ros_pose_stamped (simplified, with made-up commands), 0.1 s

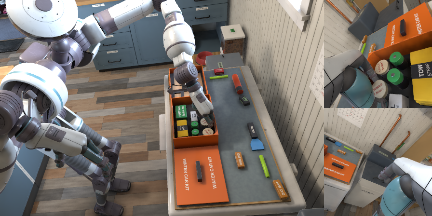R 426 -503 417, 0 -1 -100, 100 0 0, 119, tips 21 -14 152, 30 130 154, 6 130 155. L 717 11 60, 12 9 -99, -68 73 -2, 28, tips 22 -25 153, 22 -90 154, 9 -56 79. Base. Camera 801 -865 1018, -22 69 -69, 97 19 -13
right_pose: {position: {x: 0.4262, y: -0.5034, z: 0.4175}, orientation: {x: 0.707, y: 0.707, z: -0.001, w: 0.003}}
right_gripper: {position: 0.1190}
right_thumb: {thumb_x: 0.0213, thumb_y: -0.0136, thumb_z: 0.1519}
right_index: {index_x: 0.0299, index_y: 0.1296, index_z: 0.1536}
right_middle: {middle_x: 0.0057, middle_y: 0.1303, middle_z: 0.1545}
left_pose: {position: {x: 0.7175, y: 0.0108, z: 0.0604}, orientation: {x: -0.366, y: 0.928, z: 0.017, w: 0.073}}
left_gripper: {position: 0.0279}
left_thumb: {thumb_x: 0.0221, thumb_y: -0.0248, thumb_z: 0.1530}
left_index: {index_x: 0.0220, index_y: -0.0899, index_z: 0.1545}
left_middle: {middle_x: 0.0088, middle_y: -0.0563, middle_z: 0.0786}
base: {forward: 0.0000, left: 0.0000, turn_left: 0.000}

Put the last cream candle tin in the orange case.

right_pose: {position: {x: 0.4262, y: -0.5030, z: 0.4176}, orientation: {x: 0.707, y: 0.707, z: -0.002, w: 0.003}}
right_thumb: {thumb_x: 0.0212, thumb_y: -0.0135, thumb_z: 0.1519}
right_index: {index_x: 0.0300, index_y: 0.1295, index_z: 0.1536}
left_pose: {position: {x: 0.7174, y: 0.0110, z: 0.0606}, orientation: {x: -0.366, y: 0.928, z: 0.017, w: 0.073}}
left_gripper: {position: 0.0193}
left_thumb: {thumb_x: 0.0221, thumb_y: -0.0278, thumb_z: 0.1530}
left_index: {index_x: 0.0220, index_y: -0.0869, index_z: 0.1545}
left_middle: {middle_x: 0.0088, middle_y: -0.0563, middle_z: 0.0785}
